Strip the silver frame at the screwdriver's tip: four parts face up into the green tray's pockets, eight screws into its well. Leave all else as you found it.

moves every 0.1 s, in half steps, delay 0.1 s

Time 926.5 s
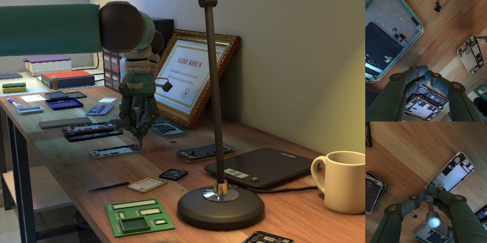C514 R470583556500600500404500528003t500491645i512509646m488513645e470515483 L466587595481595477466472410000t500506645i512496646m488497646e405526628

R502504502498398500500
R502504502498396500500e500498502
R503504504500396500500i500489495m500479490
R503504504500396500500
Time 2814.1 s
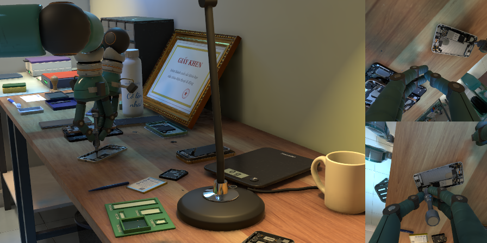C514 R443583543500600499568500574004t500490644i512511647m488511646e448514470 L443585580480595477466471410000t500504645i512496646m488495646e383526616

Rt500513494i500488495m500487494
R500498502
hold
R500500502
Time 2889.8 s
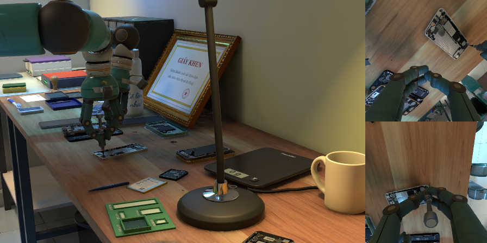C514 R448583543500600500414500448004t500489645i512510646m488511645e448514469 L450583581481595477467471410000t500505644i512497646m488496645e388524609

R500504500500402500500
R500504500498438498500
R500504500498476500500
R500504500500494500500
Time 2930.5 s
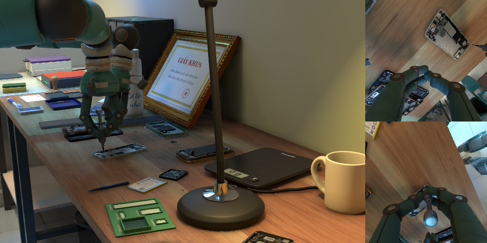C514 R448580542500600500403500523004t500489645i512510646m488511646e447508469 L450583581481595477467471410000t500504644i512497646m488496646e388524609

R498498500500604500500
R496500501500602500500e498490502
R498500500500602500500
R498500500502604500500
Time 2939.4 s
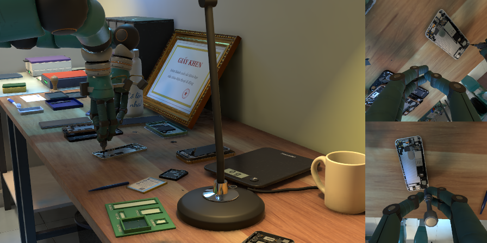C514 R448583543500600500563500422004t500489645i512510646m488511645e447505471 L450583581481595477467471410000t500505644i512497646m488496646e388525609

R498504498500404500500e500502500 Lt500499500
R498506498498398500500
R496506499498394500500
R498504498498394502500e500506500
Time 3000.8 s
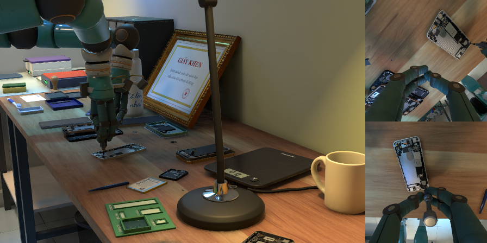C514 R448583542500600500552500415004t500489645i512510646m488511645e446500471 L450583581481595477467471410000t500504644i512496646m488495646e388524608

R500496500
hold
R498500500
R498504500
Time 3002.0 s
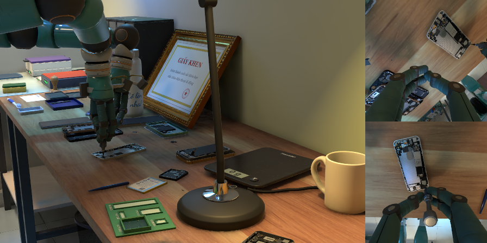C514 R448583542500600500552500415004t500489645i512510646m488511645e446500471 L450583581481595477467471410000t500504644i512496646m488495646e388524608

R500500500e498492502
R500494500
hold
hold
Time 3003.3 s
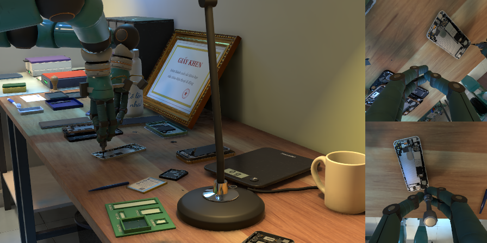C514 R448583542500600500552500415004t500489645i512510646m488511645e446499472 L450583581481595477467471410000t500504644i512496646m488495646e388524608

hold
hold
hold
hold
hold
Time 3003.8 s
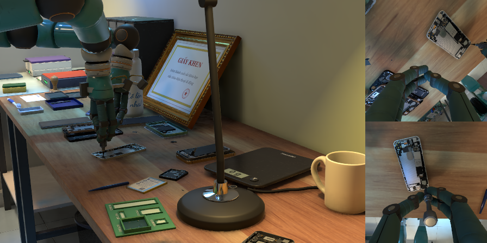C514 R448583542500600500552500415004t500489645i512510646m488511645e446499472 L450583581481595477467471410000t500504644i512496646m488495646e388524608

hold
hold
hold
R500504500500472500500
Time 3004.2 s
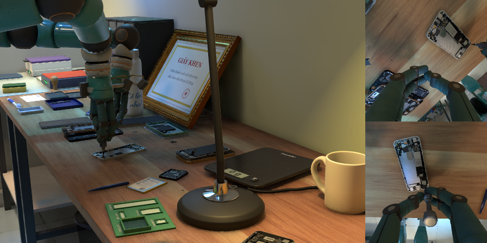C514 R448583542500600500552500415004t500489645i512510646m488511645e446499472 L450583581481595477467471410000t500504644i512496646m488495646e388524608

R498504500500440500500
R498504498500416500500
R498504498500404500500e502506498
R498504498500398500500
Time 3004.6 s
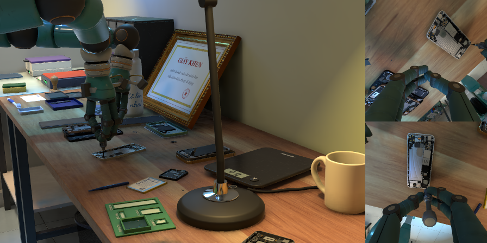C514 R448583542500600500580500439004t500489645i512510646m488511645e446500471 L450583581481595477467471410000t500504644i512496646m488495646e388524608

R498504498498394500500e500504502
R498504498498394500500
R498506498500396500500
R497506496500396500500
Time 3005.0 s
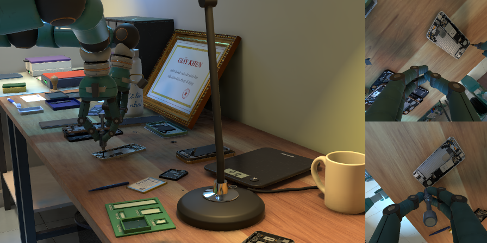C514 R447583542500600500599500511004t500489645i512510646m488511645e446501471 L450582581481595477467471410000t500504644i512496646m488495646e388524608

R499502496500404500500e501504494
R499502496500440500500
R500502498500478500500
hold
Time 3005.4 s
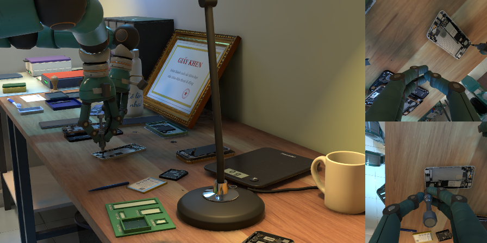C514 R447583541500600500573500568004t500489645i512510646m488511645e447502470 L450583581481595477467471410000t500504644i512496646m488495646e388524609

hold
R500498500
R500494498
R502494500
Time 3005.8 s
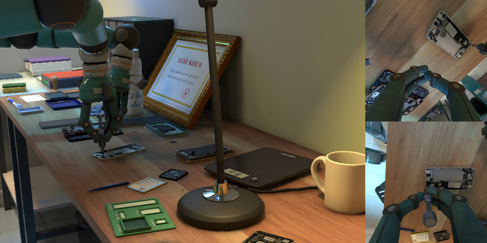C514 R447583541500600500572500569004t500489645i512510646m488511645e447502470 L450583581481595477467471410000t500504644i512496646m488495646e388524609

R502496500500500500500
hold
hold
R502500500
R502502500
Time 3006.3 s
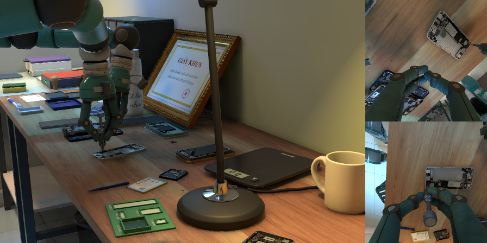C514 R447582541500600500573500569004t500489645i512510646m488511645e447502470 L450583581481595477467471410000t500504644i512496646m488495646e388524608

R500504498
R500506500
R500504500
R500504500i500485493
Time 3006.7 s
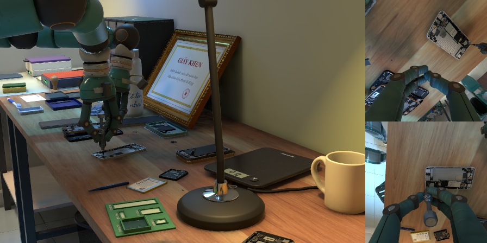C514 R447583541500600500573500569004t500489645i512510646m488511645e447502470 L450583581481595477467471410000t500504644i512496646m488495646e388524608

hold
hold
hold
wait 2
R500500500
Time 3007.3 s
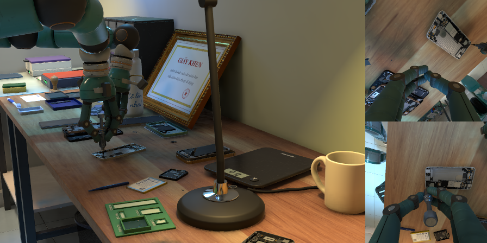C514 R447583541500600500573500569004t500489645i512510646m488511645e447502470 L450583581481595477467471410000t500504644i512496646m488495646e388524608

R500496500
R500496500
hold
R500500500
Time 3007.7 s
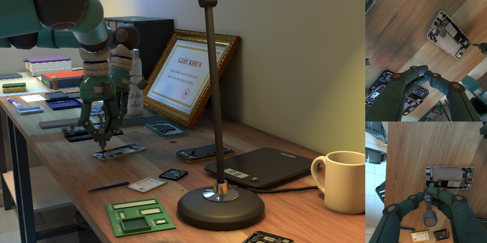C514 R447582541500600500573500569004t500489645i512510646m488511645e447502470 L450583581481595477467471410000t500504644i512496646m488495646e388524608

R500502500
R500504500
R500504500
R500504500
R500506500
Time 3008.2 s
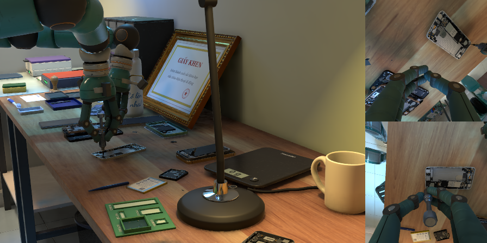C514 R447583541500600500573500569004t500489645i512510646m488511645e447502470 L450583581481595477467471410000t500504644i512496646m488495646e388524608

hold
hold
hold
R500504500498470500500
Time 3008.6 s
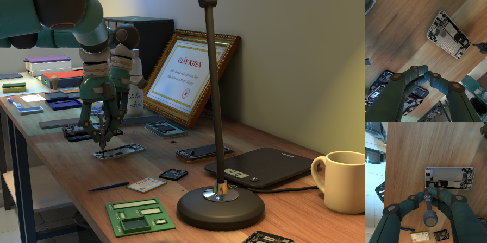C514 R447583541500600500573500569004t500489645i512510646m488511645e447502470 L450583581481595477467471410000t500504644i512496646m488495646e388524608

R500504498498438500500e500502502
R500504498500416500500
R500504498500404500500
R500504498500396500500e500502500
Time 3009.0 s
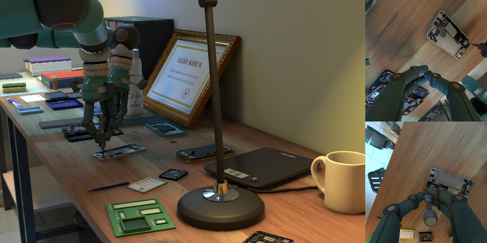C514 R447583541500600500534500594004t500489645i512510646m488511645e447503469 L450583581481595477467471410000t500504644i512496646m488495646e388524608

R500504498500394500500
R502504498498394500500
R502504498498396500500
R502504500500396500500e501506496
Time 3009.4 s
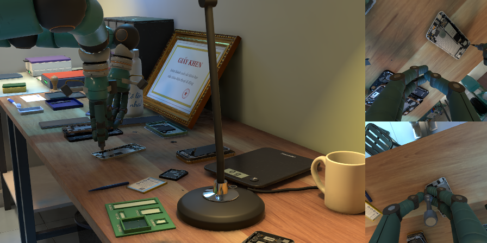C514 R447583541500600500459500591004t500489645i512510646m488511645e447504469 L450583581480595477467471410000t500504644i512496646m488495646e388524608

R502504498500402500500
R502504498498438500500
R500504500498476500500
R500504500
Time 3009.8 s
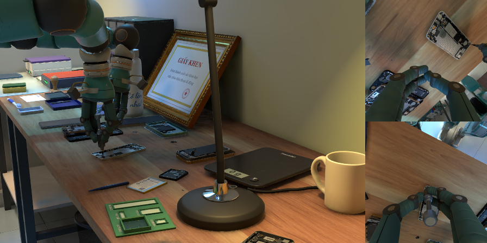C514 R448583541500600500418500557004t500489645i512510646m488511645e447505468 L450583581481595477467471410000t500504644i512496646m488495646e388524609

hold
R500504498
hold
R500500498
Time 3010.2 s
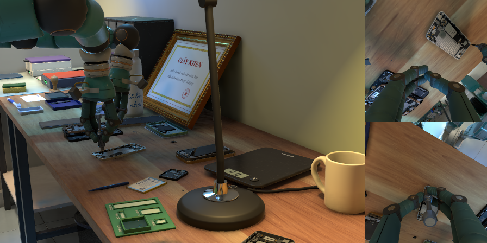C514 R448583541500600500417500555004t500489645i512510646m488511645e447505469 L450583581481595477467471410000t500504644i512496646m488495646e388524609

R500496498
R500496500
hold
R498498502
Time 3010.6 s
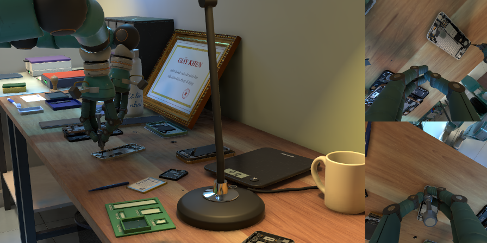C514 R448582541500600500417500556004t500489645i512510646m488511645e447505469 L450583581480595477467471410000t500504644i512496646m488495646e388524609

hold
R498500502
R500504502
R500504500
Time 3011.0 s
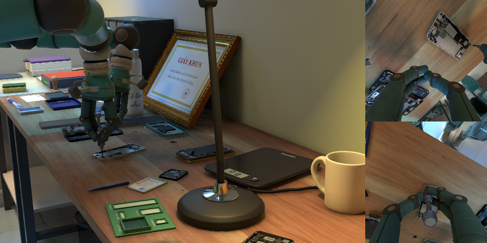C514 R447582541500600500417500556004t500489645i512510646m488511645e447505469 L450583581481595477467471410000t500504644i512496646m488495646e388524609

R500504500
R500504500
R500504500
hold
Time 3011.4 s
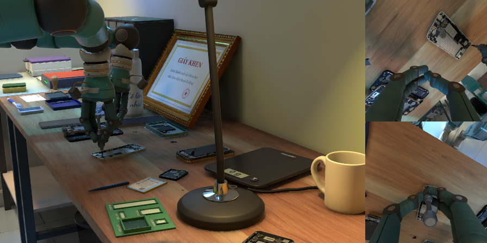C514 R448583541500600500417500556004t500489645i512510646m488511645e447505469 L450583581481595477467471410000t500504644i512496646m488495646e388524609

hold
hold
R500498498
R500494500
R500494500t500521489i500486494
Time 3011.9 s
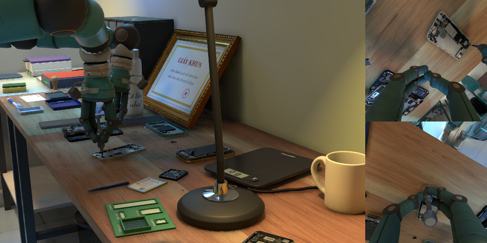C514 R447583541500600499417500556004t500489645i512510646m488511645e447505469 L450583581481595477467471410000t500504644i512496646m488495646e388524609

hold
hold
R498500502
Rt500519491i500487495m500485494
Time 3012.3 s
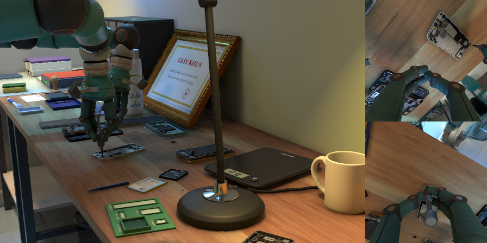C514 R447582541500600499417500556004t500489645i512510646m488511645e447505469 L450583581481595477467471410000t500504644i512496646m488495646e388524609

R498502500t500515493i500490496m500488495
R500504500
R500506500t500514493
R500504500e500498498
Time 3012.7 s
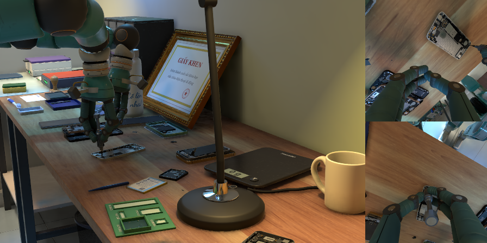C514 R447583541500600500417500556005t500489645i512510646m488511646e447505469 L450583581481595477467471410000t500504644i512496646m488495646e388524609

R500504498e500496498
Rt500516492i500489495m500487494e500498498
Rt500517492i500488495m500486494
Rt500519490i500486494m500484493
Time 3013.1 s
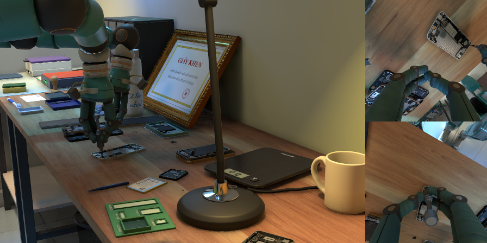C514 R447583541500600500417500556005t500489645i512510646m488511646e447505469 L450582581481595477467471410000t500504644i512496646m488495646e388525609

Rt500521489i500484493m500483492
R500502500
R500500500
R500496500
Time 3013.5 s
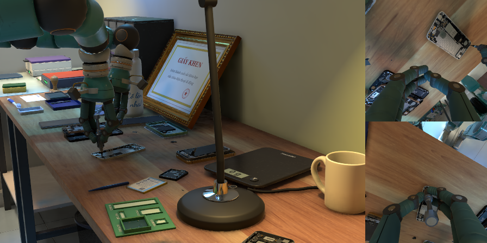C514 R447583541500600500417500556004t500489645i512510646m488511646e447505469 L450583581480595477467471410000t500504644i512496646m488495646e388524609

hold
R502498498
hold
R500502500
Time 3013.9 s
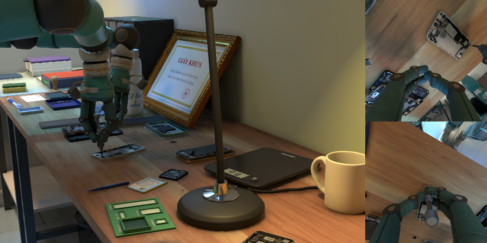C514 R447582541500600500417500556004t500489645i512510646m488511646e447504469 L450583581481595477467471410000t500504644i512496646m488495646e388524609

R498504500
R500504500
R500504500
R500506500
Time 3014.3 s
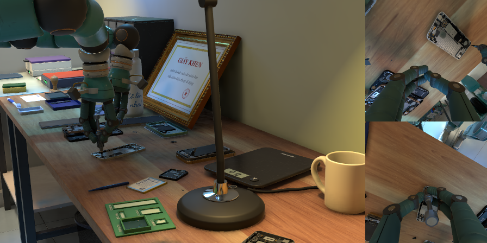C514 R447583541500600500417500556004t500489645i512510646m488511646e447505469 L450583581481595477467471410000t500504644i512496646m488495646e388524609

hold
hold
R502504500500480502500
R502504500500456502500
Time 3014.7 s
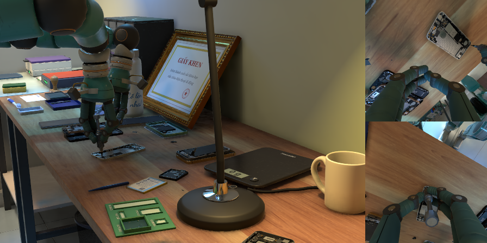C514 R447583541500600500414500551004t500489645i512510646m488511646e447505469 L450583581481595477467471410000t500504644i512496646m488495646e388524609

R502504500500440500500e500500500
R502504502500432500500
R503504504498428500500
R503504504498426500500
